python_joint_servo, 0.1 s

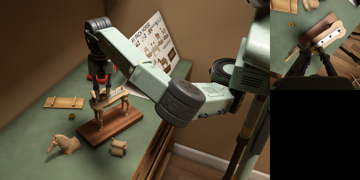R joints -79 115 75 107 61 96 -154, 638 141 192, 0 0 -100, -86 -51 0, 23. Torso joints 607. Base. Camera 228 809 792, 31 -74 -60, -91 -41 2
arm.servo_j([-1.374, 2.007, 1.310, 1.868, 1.073, 1.670, -2.680])
arm.gripper.move(0.023)
torso.move(0.607)
base.move(0.000, 0.000, 0.000)

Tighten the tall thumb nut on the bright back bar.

arm.servo_j([-1.358, 1.957, 1.279, 1.867, 1.108, 1.716, -2.372])
arm.gripper.move(0.013)
